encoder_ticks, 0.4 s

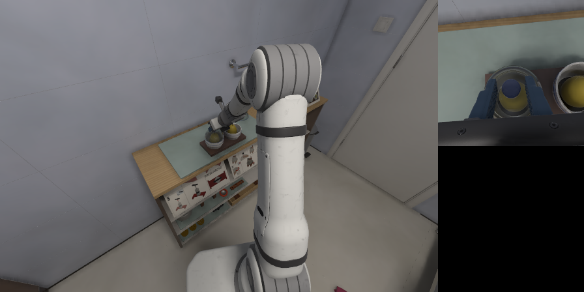R joints 1 25 112 -110 -19 -91, 672 54 943, 58 29 -76, 45 -89 0, 36. Torso joints 437. Camera 5 137 1472, 71 -11 -70, -16 -99 0
2064,2329,3319,794,1829,1015,36,437

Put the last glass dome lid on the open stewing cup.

2082,2318,3265,642,1793,1171,50,437
